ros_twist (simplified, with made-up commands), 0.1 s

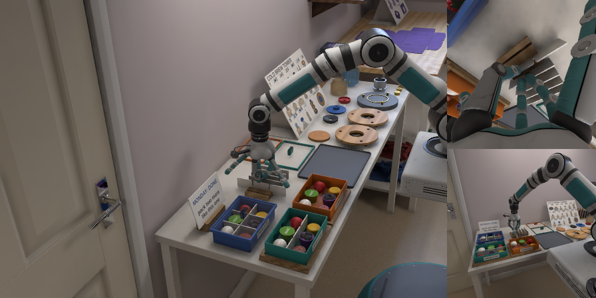R 624 246 67, 0 0 -100, -1 -100 0, 14, tips 0 -15 146, 112 -37 129, 9 12 147, -8 12 146, -112 -37 130. Base. Camera -2 1631 988, 43 -77 -47, -89 -46 -6

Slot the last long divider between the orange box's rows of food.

twist: {linear: {x: -0.003, y: 0.004, z: -0.060}, angular: {x: 0.00, y: 0.00, z: 0.00}}
gripper: {position: 0.014}
thumb: {thumb_x: 0.000, thumb_y: 0.000, thumb_z: 0.000}
index: {index_x: 0.000, index_y: 0.000, index_z: 0.000}
middle: {middle_x: 0.000, middle_y: 0.000, middle_z: 0.000}
ring: {ring_x: 0.000, ring_y: 0.000, ring_z: 0.000}
little: {little_x: 0.000, little_y: 0.000, little_z: 0.000}
cmd_vel: {linear: {x: 0.000, y: 0.000}, angular: {z: 0.00}}
